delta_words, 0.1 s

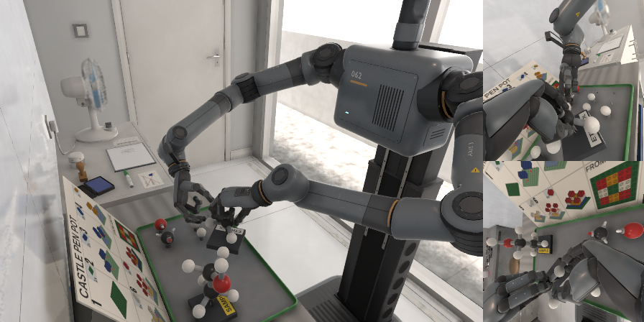R -93 534 718, 86 21 -47, -45 76 -47, 42, tips 17 18 124, 26 76 125, 6 76 125, -13 40 66. L -27 535 682, -24 96 16, 95 27 -18, 30, tips 15 -20 124, 25 -65 124, 6 -68 124, -14 -43 56. Base. Camera 1481, 1 47 88, 100 -2 0

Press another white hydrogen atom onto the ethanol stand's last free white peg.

R left 17 up 1 away 6 tipaway 4 ccw 1 tipleft 5 open 18t500491500i501509500m500509500r500500501 L left 20 down 23 near 13 tipaway 1 ccw 8 close 15t510448475i498526488m500527485r500500500 B500500500
